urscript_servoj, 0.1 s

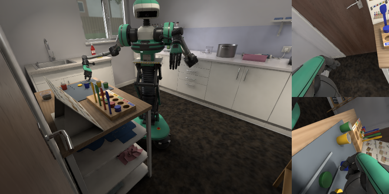R joints -44 38 54 88 100 -76 -121, 211 -593 911, 39 -20 -90, 45 90 0, 36, tips 15 12 124, 15 82 125, 6 44 74, -10 40 66, -22 39 60. L joints 19 40 0 132 39 -104 27, 420 267 1128, 0 0 -100, -100 0 0, 96, tips 15 12 123, 21 -106 124, 4 -106 125, -13 -107 122, -28 -104 102. Torso joints 376. Base. Camera 1315 304 1347, -86 -22 -46, -23 97 -3
servoj([-0.7752, 0.6636, 0.9495, 1.5352, 1.7501, -1.3296, -2.1189]) # right
rq_move(159) # right
set_thumb([0.015, 0.012, 0.124]) # right
set_index([0.015, 0.082, 0.125]) # right
set_middle([0.006, 0.044, 0.074]) # right
set_ring([-0.010, 0.040, 0.066]) # right
set_little([-0.022, 0.039, 0.060]) # right
servoj([0.3294, 0.7035, 0.0065, 2.3101, 0.6871, -1.8159, 0.4648]) # left
rq_move(0) # left
set_thumb([0.015, 0.012, 0.123]) # left
set_index([0.021, -0.106, 0.124]) # left
set_middle([0.004, -0.106, 0.125]) # left
set_ring([-0.013, -0.107, 0.122]) # left
set_little([-0.028, -0.104, 0.102]) # left
set_torso([0.376])
set_base([0.000, 0.000, 0.0000])

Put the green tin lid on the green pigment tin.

servoj([-0.7750, 0.6621, 0.9473, 1.5323, 1.7469, -1.3272, -2.1216]) # right
rq_move(158) # right
set_little([-0.021, 0.039, 0.059]) # right
